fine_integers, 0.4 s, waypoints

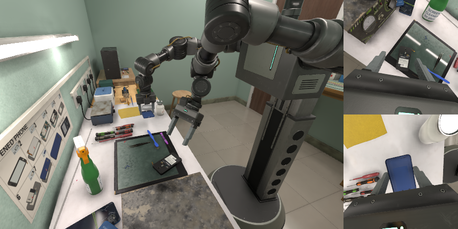R 652 -221 77, 0 -12 -99, -99 -15 2, 66. L 538 169 155, 49 32 -81, 54 -84 0, 79. Camera 636 651 521, -14 -87 -48, -99 16 0
65174,-22123,7734,23176,-19854,1172,6604,53761,16905,15547,-27225,-8030,-8695,7882

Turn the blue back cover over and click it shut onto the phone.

62919,-13986,15657,21235,-23501,-5145,6419,54047,17383,18628,-28567,-7945,-9013,7882
